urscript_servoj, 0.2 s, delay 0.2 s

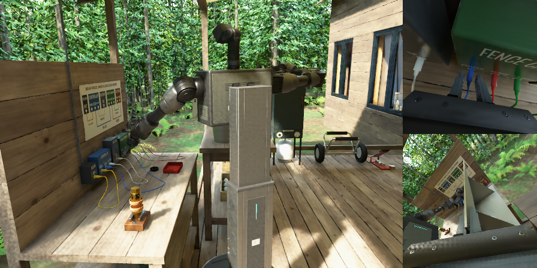R joints 96 83 -80 112 -32 44 -65, 483 -328 1364, 30 91 -29, 76 -42 -50, 3. L joints 42 32 -25 61 -47 -77 -64, 648 507 930, 24 49 -84, 90 -45 0, 25. Torso joints 885. Base. Camera -1291 719 1471, 91 -36 -23, -37 -93 -3
servoj([1.6820, 1.4542, -1.3913, 1.9545, -0.5641, 0.7616, -1.1369]) # right
rq_move(249) # right
servoj([0.7302, 0.5524, -0.4390, 1.0629, -0.8205, -1.3500, -1.1177]) # left
rq_move(196) # left
set_torso([0.885])
set_base([0.000, 0.000, 0.0000])

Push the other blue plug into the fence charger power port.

servoj([1.6728, 1.4615, -1.3932, 1.9567, -0.5383, 0.7661, -1.1300]) # right
rq_move(255) # right
servoj([0.7052, 0.5321, -0.3602, 1.1279, -0.8939, -1.4263, -1.0899]) # left
set_base([0.000, 0.000, -0.0002])
